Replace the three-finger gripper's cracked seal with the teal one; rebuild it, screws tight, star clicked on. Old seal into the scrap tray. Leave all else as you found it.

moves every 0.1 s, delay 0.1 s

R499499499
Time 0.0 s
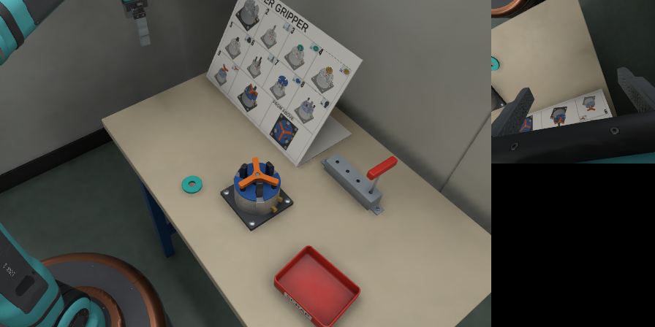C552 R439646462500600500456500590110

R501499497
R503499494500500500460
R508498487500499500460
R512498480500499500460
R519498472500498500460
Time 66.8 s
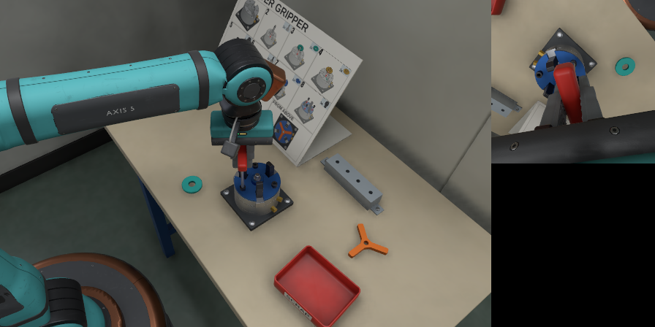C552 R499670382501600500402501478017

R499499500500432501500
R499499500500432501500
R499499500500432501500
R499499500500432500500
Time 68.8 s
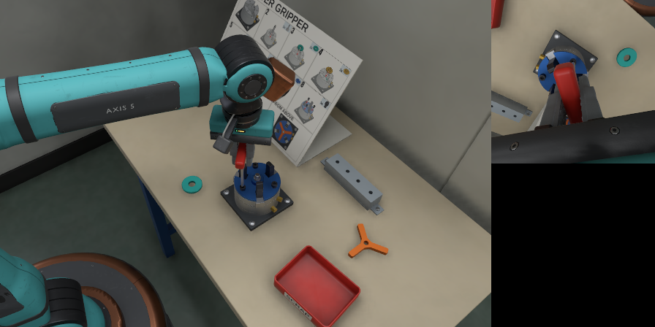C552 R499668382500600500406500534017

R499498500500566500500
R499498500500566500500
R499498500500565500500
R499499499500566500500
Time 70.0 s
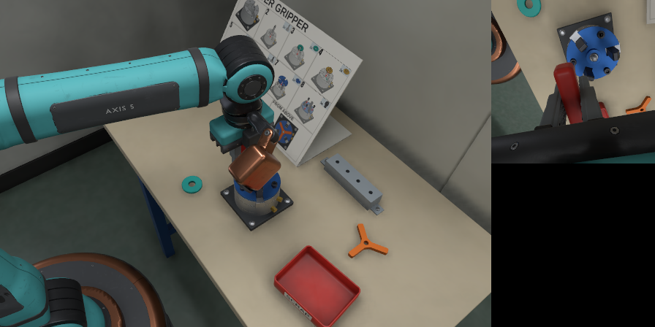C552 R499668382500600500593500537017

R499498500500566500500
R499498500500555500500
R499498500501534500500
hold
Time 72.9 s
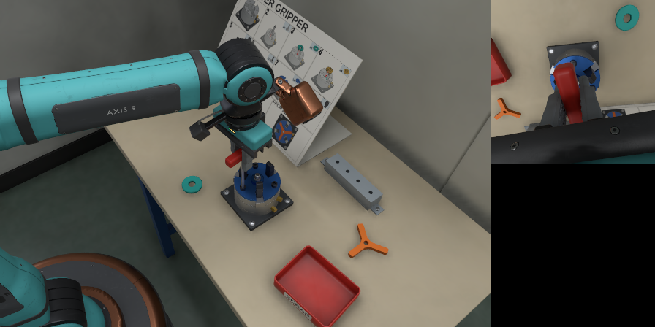C552 R499670382500600500419500558017

R499499499500432500500
R499499499500432500500
R499499500500432500500
R499499500500432500500
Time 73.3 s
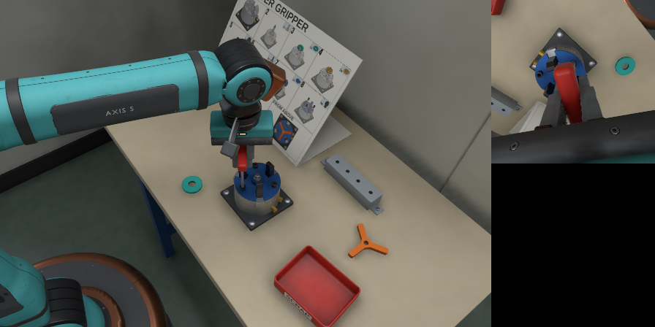C552 R499670382501600500402501479017

R499499500500432500500
R499499500500432501500
R499499499499432501500
R499499500499432500500
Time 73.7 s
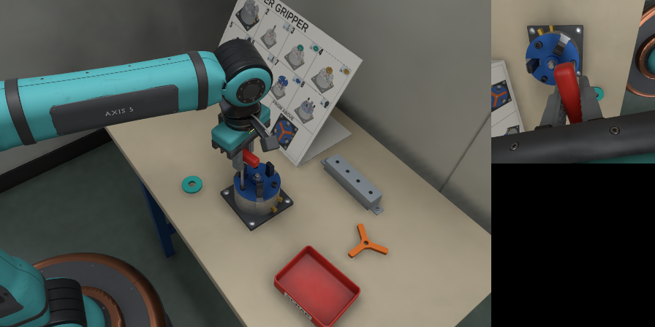C552 R499670382501600501450501413017

R499499499500434500500
R499497499500453500500
R499494499499480501500
R499492500499514500500
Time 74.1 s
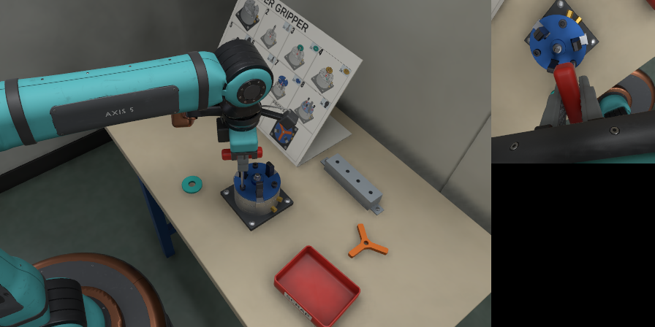C552 R499670382500600501518501402017

R499493500499541500500
R499496500500558500500
R499498500501564500500
R499498500501565500500
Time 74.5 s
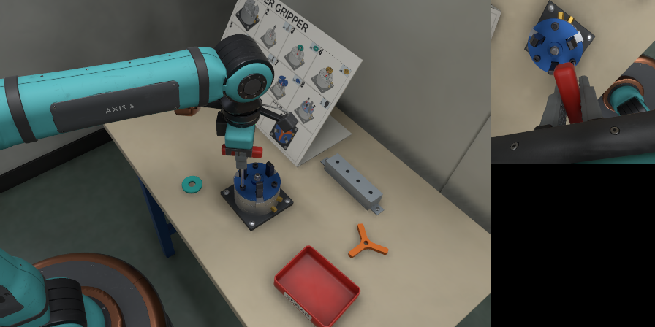C552 R499668382500600500470500405017

R499498499501566500500
R499499500500566500500
R499499500500566500500
R499499500500566499500
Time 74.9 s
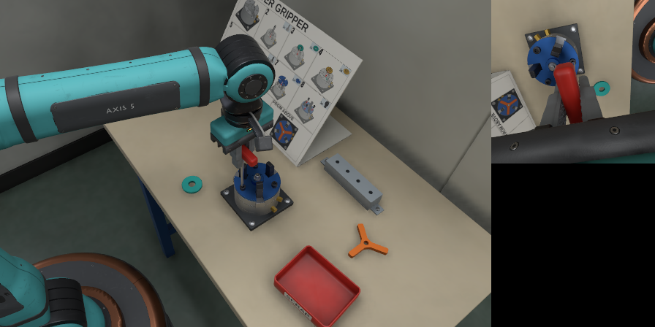C552 R499668382499600500410500455017

R499499499500566499500
R499499499500566499500
R499499499500565500500
R499498500500565500500
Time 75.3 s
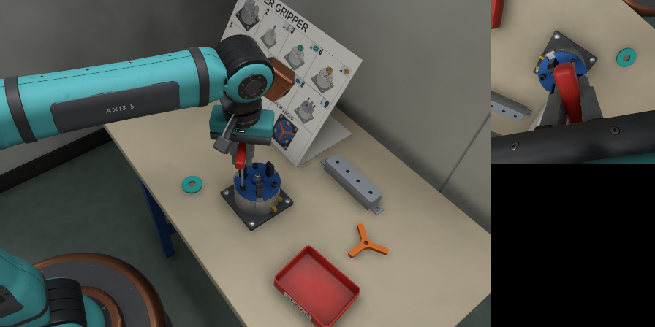C552 R499668382500600500406500534017

R499498500500566500500
R499499500499566500500
R499499500499566500500
R499499500499566500500
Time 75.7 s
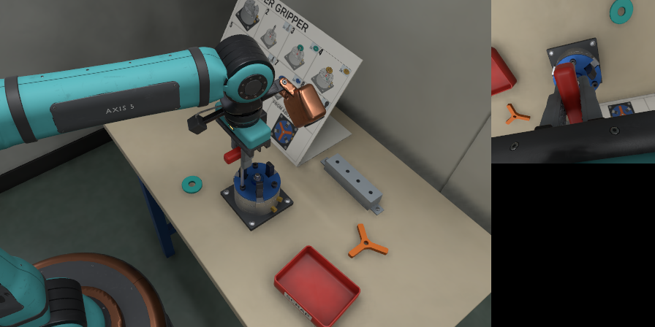C552 R499668382500600500459500591017

R499499499500566500500
R499499499500566500500
R499499499500565500500
R499498500499565500500
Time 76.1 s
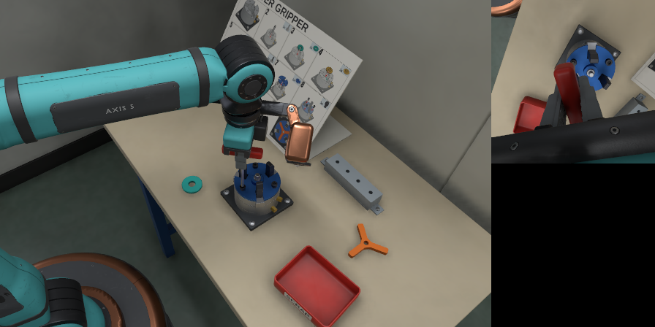C552 R499668382500600501538500593017

R499498500500566500500
R499499500500566500500
R499499500500566501500
R499499500500566501500
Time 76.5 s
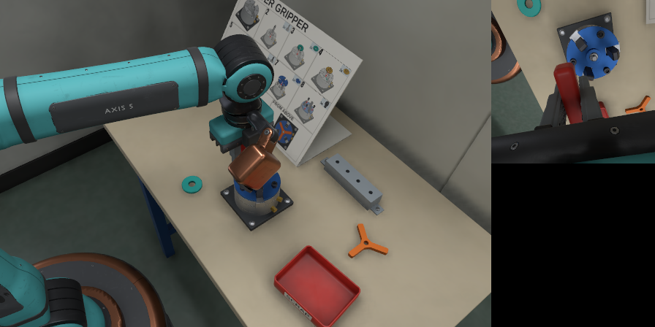C552 R499668382500600500593499537017

R499499500500566501500
R499499500500555500500
R499499499500534500500
hold
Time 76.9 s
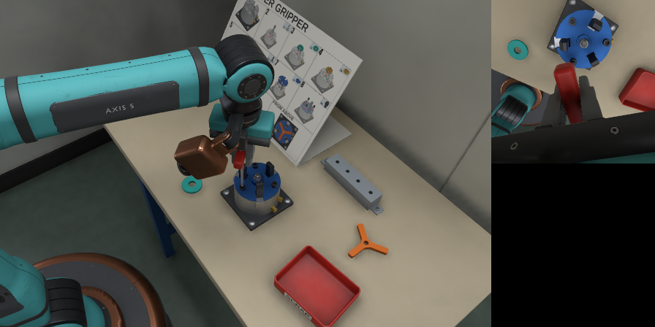C552 R499668382500600500594500465017

hold
hold
hold
R499499501500501500500
R500501501
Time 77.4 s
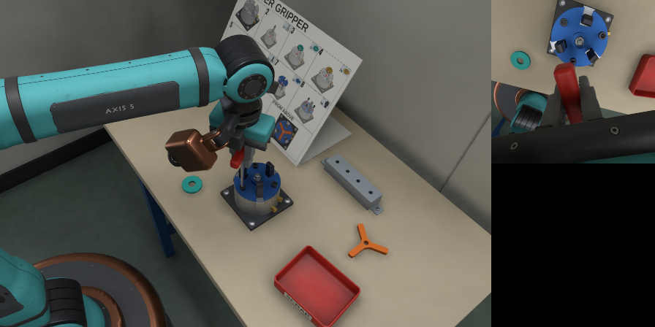C552 R499668382500600500591500459017

R500503501
R499505500501499500500
R499503500501492500500
R499501500500483500500
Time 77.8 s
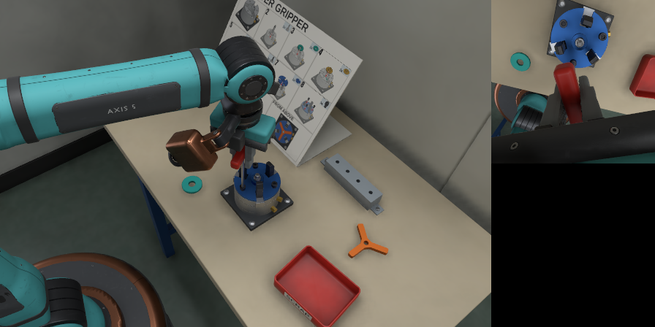C552 R499669382500600500591500459017

R499500500500465500500
R499499500500449500500
R499499500501438500500
R499499500500434500500
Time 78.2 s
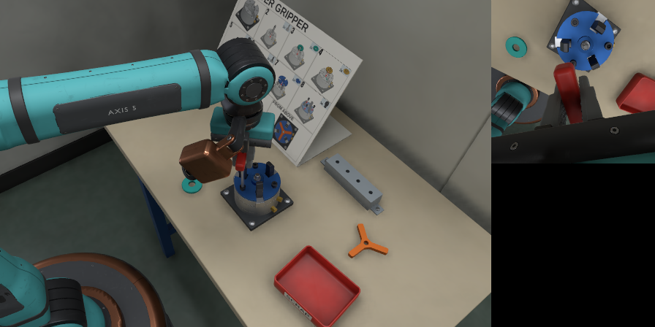C552 R500670382499600500600501503017

R499499500500433499500
R499499500500433499500
R499499500501433499500
R499499500501433500500
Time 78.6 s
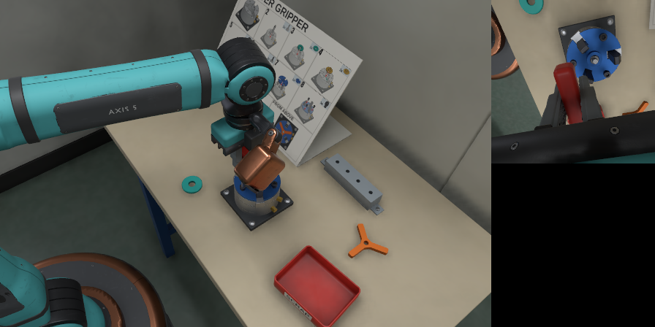C552 R500669382499600500566501575017

R499499500501432500500
R499499500501432499500
R499499500501433499500
R499499500501433499500
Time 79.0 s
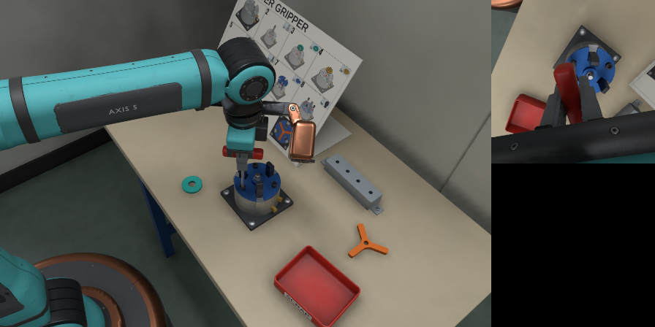C552 R500669382500600499490501599017

R499499500501433500500
R499499500501433500500
R499499500501433500500
R499499500501433500500
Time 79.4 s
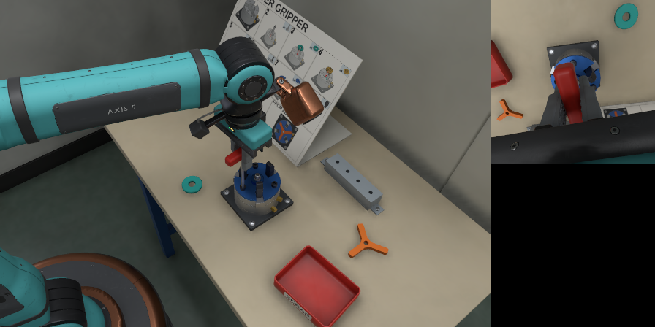C552 R499669382500600499420500560017

R499499500501433500500
R499499500501433500500
R499499500501433500500
R499499500501433500500
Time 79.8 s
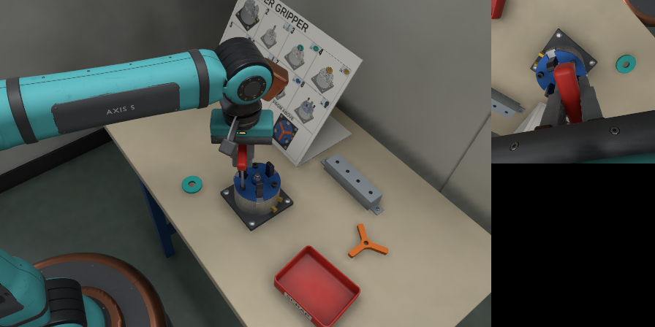C552 R499669382500600500401500483017

R499499500501433500500
R499499500500433500500
R499499500500433500500
R499499500500433500500
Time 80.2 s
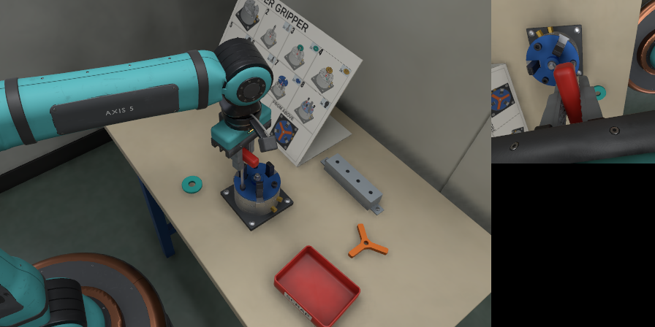C552 R499669382501600500445501416017

R499499500500434500500
R499499500500454500500
R500498500500480500500
R500496500500503500500
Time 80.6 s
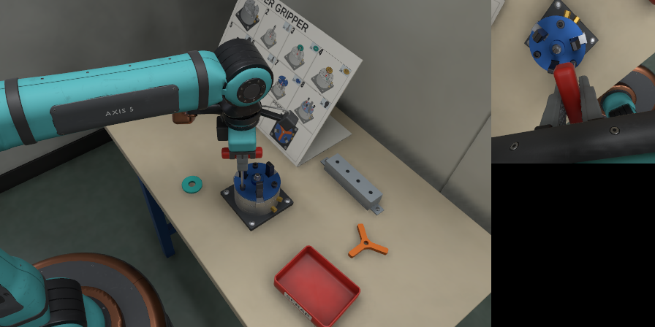C552 R499669382500600501511501401017

R499493500500513500500
R499493500500512500500
hold
hold
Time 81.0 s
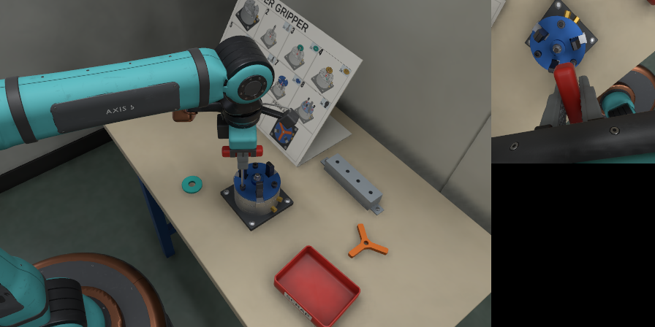C552 R499668382500600501500501400017

hold
R499492500
R499483500500502500500
R499473501500510500500
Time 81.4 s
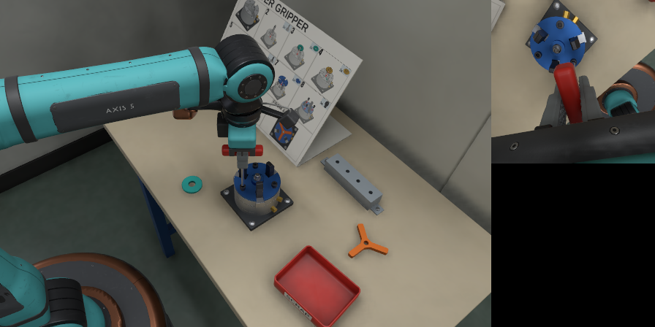C552 R500667382500600501499501400017

R500470502500521500500
R501476503500537500500
R502486505500551500500
R502495506500560500500
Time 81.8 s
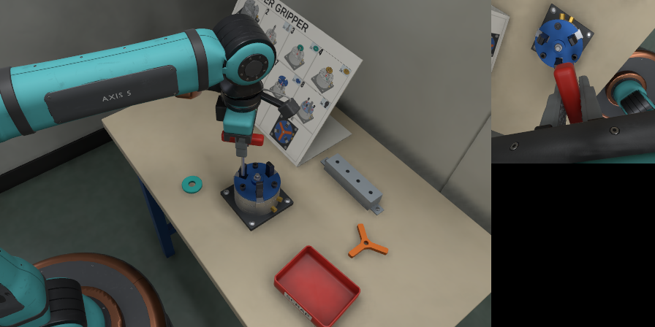C552 R500658383500600500469500405017

R502498507500565500500
R502498507500566500500
R502498506501567499500
R502499506501567499500
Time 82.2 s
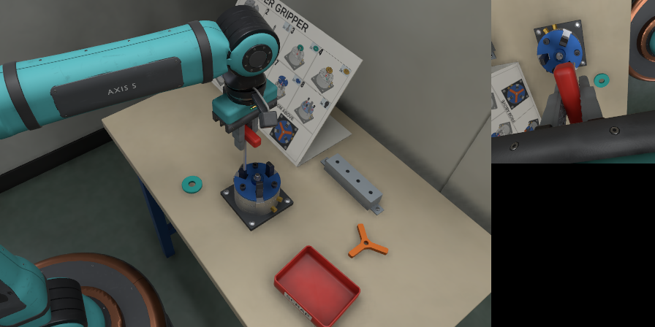C552 R501657386500600500411499454017

R502499506500567499500
R503499507500567500500
R503499507500567500500
R502499507500567500500
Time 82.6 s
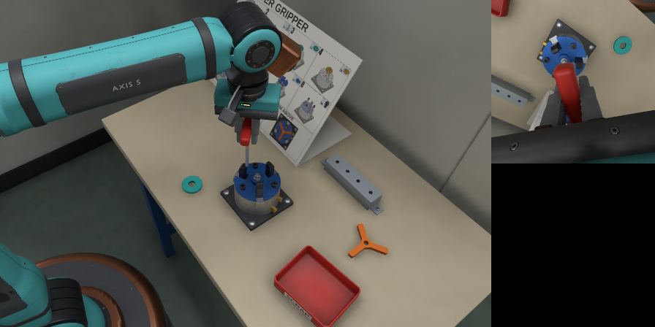C552 R502657388500600500406500534017

R502499507500567500500
R502499507500568500500
R503499507500567499500
R502498507499567499500
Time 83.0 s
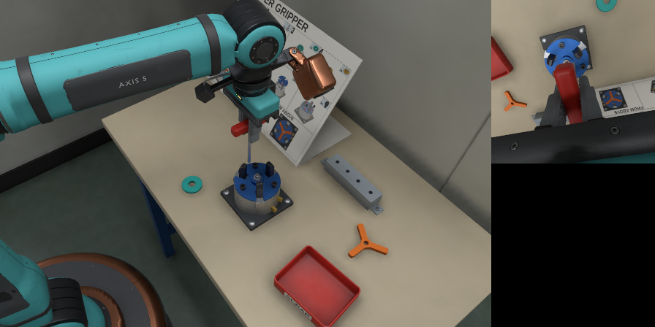C552 R503657391499600500461499592017

R502498507499566500500
R502498507500567500500
R503499507500567500500
R502499507500567500500
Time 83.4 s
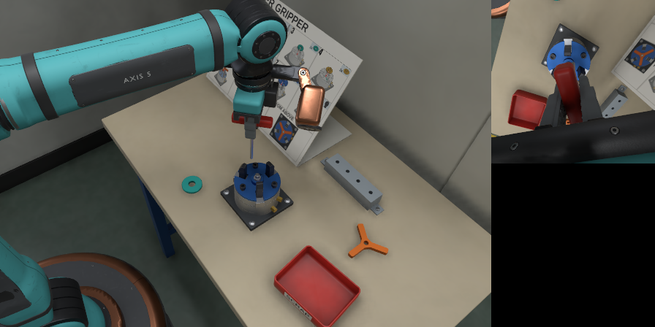C552 R504657393500600500540500592017

R502499507500567501500
R502500507500567501500
R503502506500567501500
R503510506500564500500
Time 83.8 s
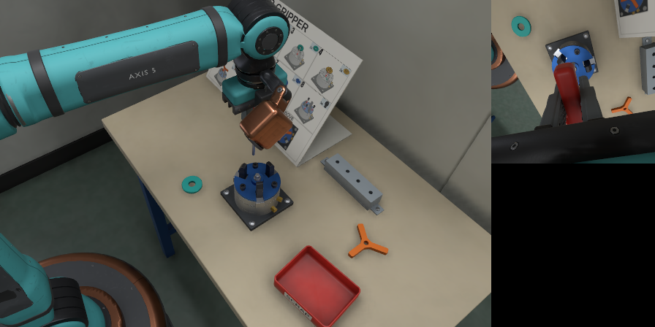C552 R505657396500600500594500533017

R502518506500558500500
R501521504500545500500
R500518503500531500500
R500510501501516500500
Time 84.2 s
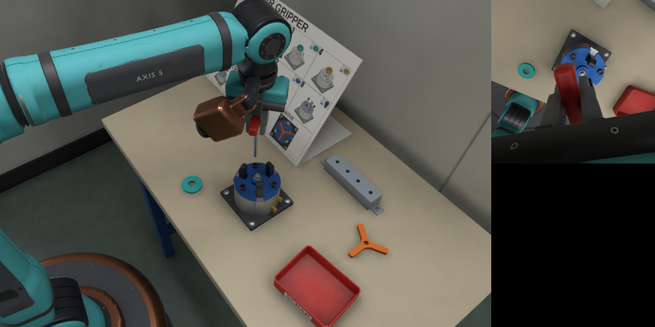C552 R507664398500600499595500468017

hold
hold
hold
R499503499500501500500
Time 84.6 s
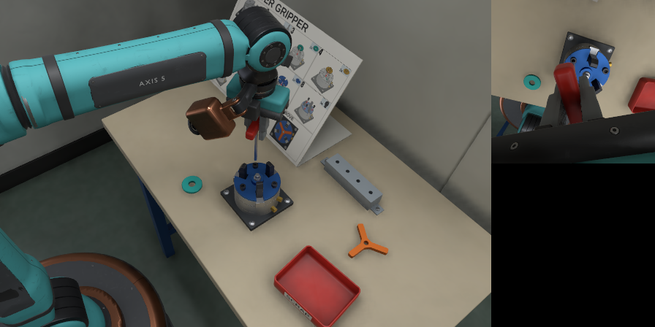C552 R507666398500600500591500459017

R499507499
R499510499
R499509499500501500500
R499507499
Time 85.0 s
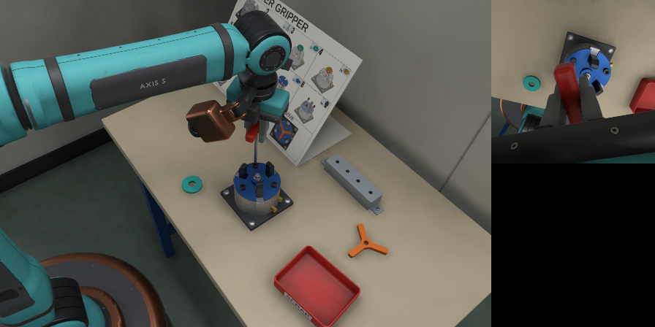C552 R507668398500600500591500459017

R499506500500499500500
R499504500500493500500
R499502500500483500500
R499500499500465500500
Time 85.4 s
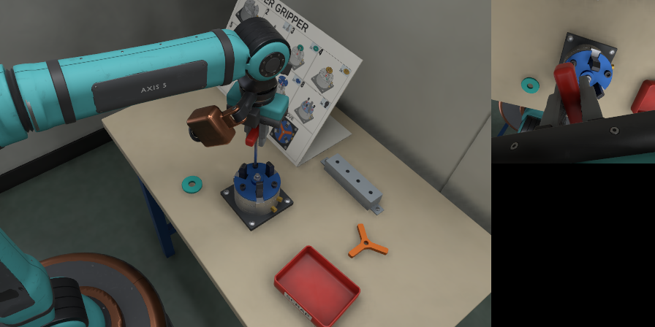C552 R507671398500600500593500462017

R499499499500448500500
R499499499500437500500
R499499500500433500500
R499499500500432499500
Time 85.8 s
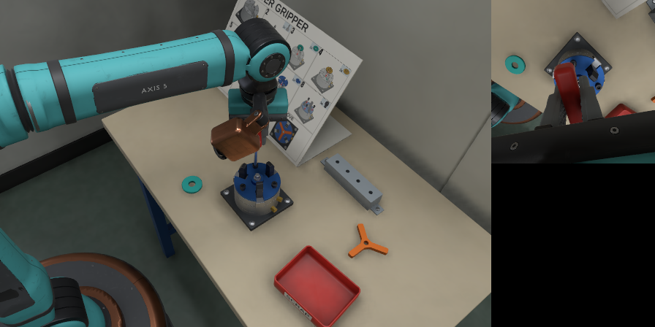C552 R507671398499600500597501523017

R499499500500432499500
R499499499500432499500
R499499499500432500500
R499499500500432500500
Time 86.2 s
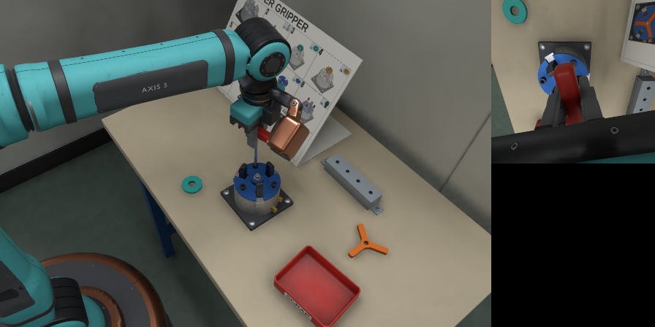C552 R507671398499600500549500587017

R499499500500432500500
R499499500500432499500
R499499499501432500500
R499499499501432500500
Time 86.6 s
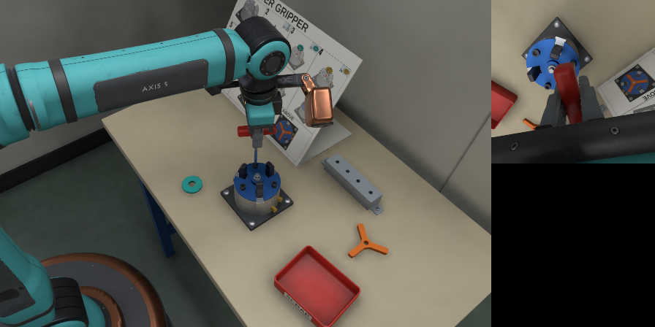C552 R507671398500600499468501595017

R500499499501432500500
R499499500501432500500
R499499500500432500500
R499499500500432500500
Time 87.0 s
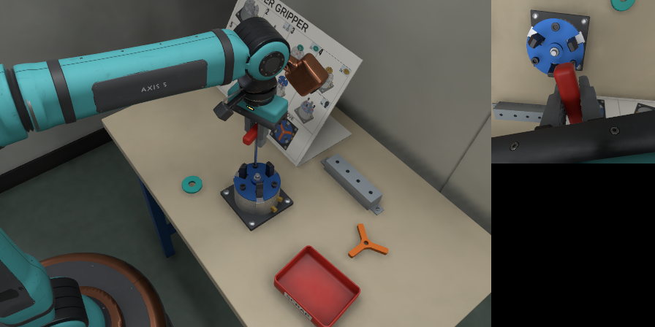C552 R507671398500600500408500540017

R499499500501432500500
R500499499501432501500
R500499499501432501500
R499499500500433500500
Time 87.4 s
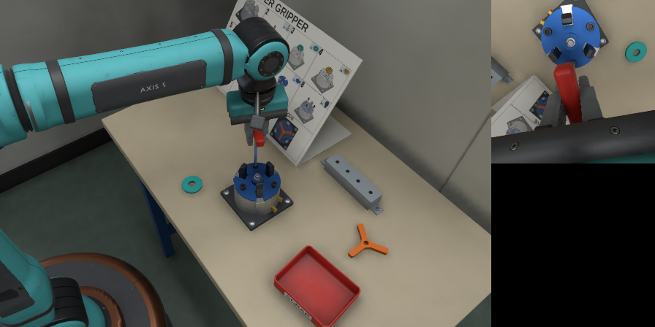C552 R507670398500600500409500459017

R499499500500433500500
R499499500500432500500
R499499500500432500500
R499499500500434500500
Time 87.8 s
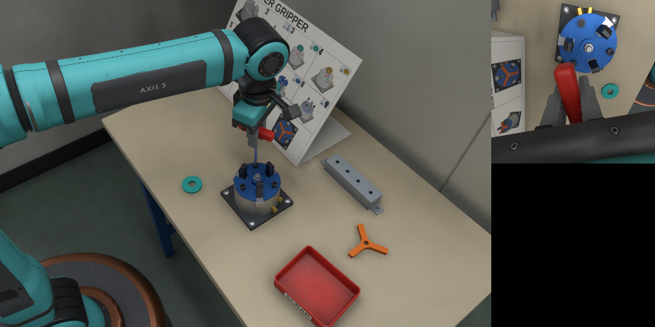C552 R507670398500600500468500405017

R499497500500453500500
R499494500500479500500
R499492500500514500500
R499493499500541500500
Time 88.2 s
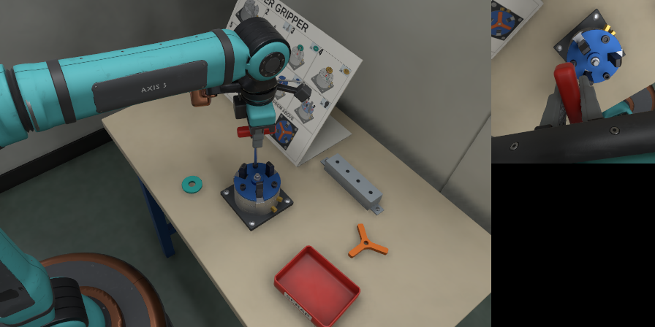C552 R507670398500600500517500401017

R499496499500558500500
R499498499501564500500
R499498500501565500500
R499498500501566500500
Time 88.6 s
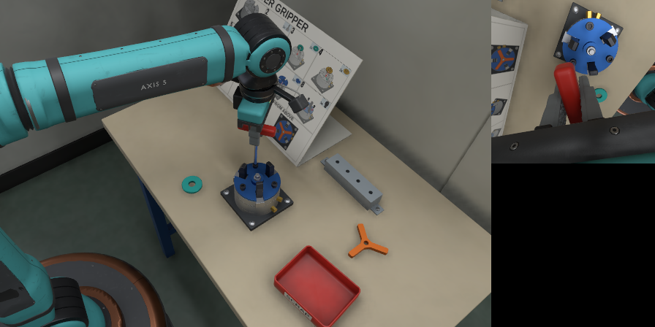C552 R507669398500600500451500413017

R500499500500566500500
R500499499500566500500
R499499499500566499500
R499499499500566499500
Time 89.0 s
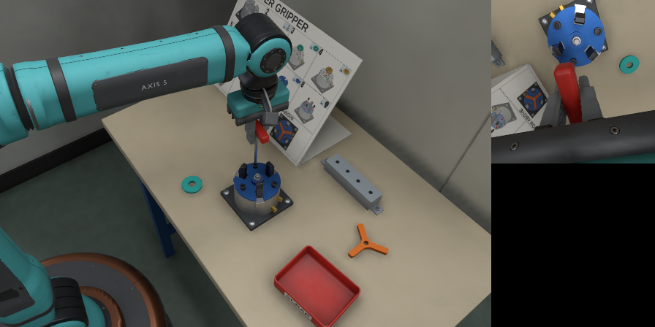C552 R507669398499600500403499475017

R499499500500566499500
R499499500500566500500
R499499500500565500500
R499498499500565500500
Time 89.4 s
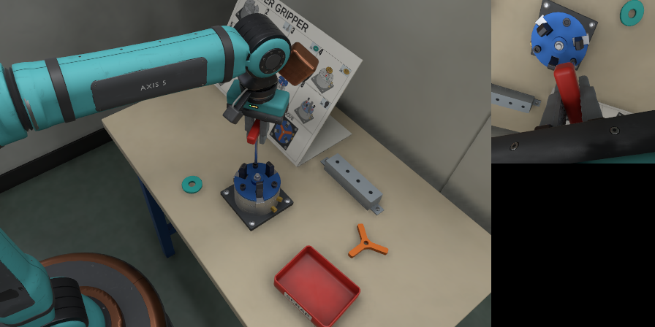C552 R507669398500600500415500553017

R499498499500566500500
R499498499500566500500
R499499499499566500500
R499499500499566500500
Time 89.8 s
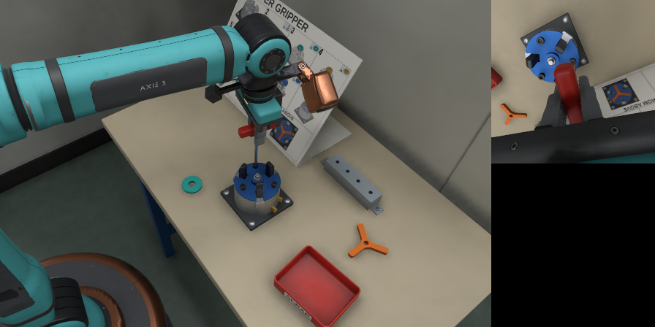C552 R507668398500600501479499598017

R499499500499566500500
R499499500500566500500
R499499499500565501500
R499499499500565501500
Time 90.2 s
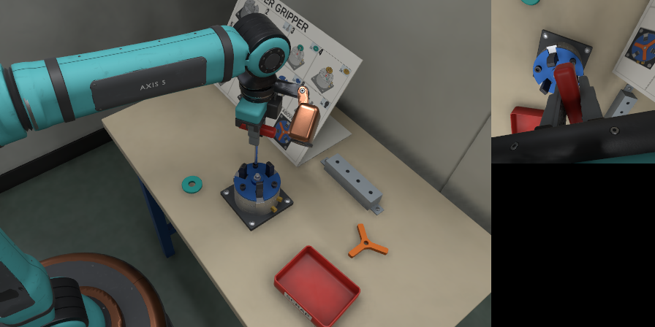C552 R507669398500600500556500583017

R499499500500566501500
R499498500500566500500
R499498500500566500500
R499498499500566500500
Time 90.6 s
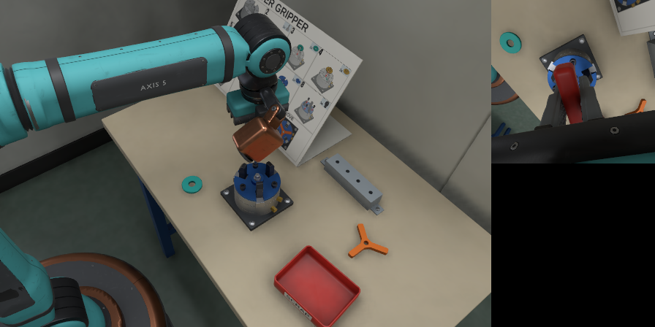C552 R507669398500600500598500517017

R499499500500556501500
R499499500500535501500
hold
hold
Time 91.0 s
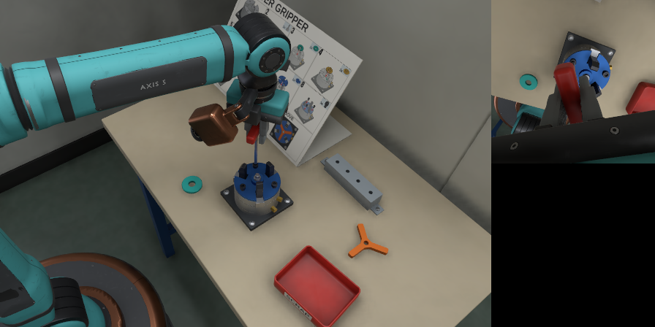C552 R507669398500600500591500459017

hold
hold
R499500499
R500501499
R500503500
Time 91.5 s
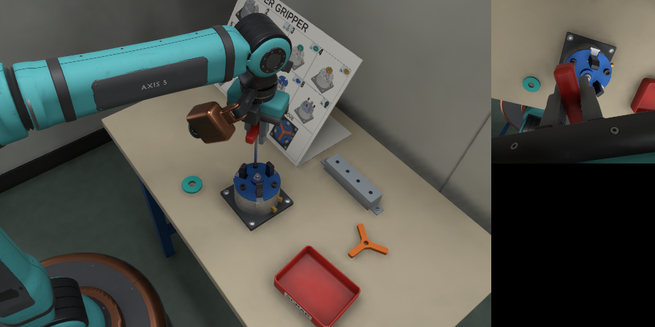C552 R507669398499600500591501458017

R499505500500499499500
R499504500500493499500
R499502499500483499500
R500499499500465500500
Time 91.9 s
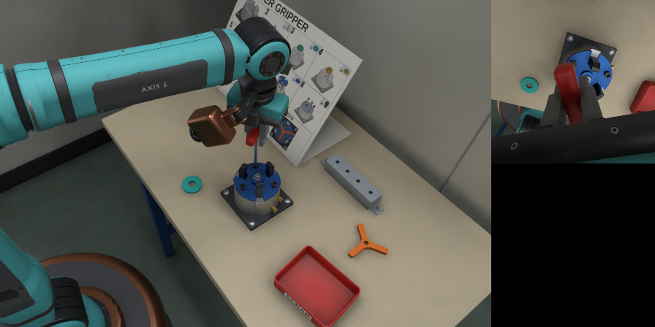C552 R507670398500600500594500465017

R500499499500448500500
R500499500500437500500
R499499500500433499500
R499499500500432499500
